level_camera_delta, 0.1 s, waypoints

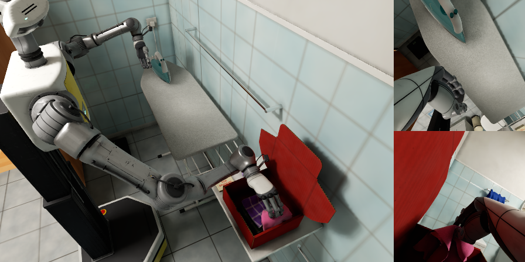R 240 849 436, 34 76 -55, 17 -63 -76, 0, tips 18 45 133, 25 60 135, 6 59 135, -11 54 132. L -327 738 1343, 36 38 -86, 15 -93 -34, 22, tips 15 -31 134, 25 -69 136, 7 -70 135, -11 -70 131. Base. Camera 999, -4 70 71, 100 6 0

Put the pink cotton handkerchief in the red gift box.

R499507503499501500500t501510496i498492497m499497499r500501500 L500500500501500500501t500500500 B500500500
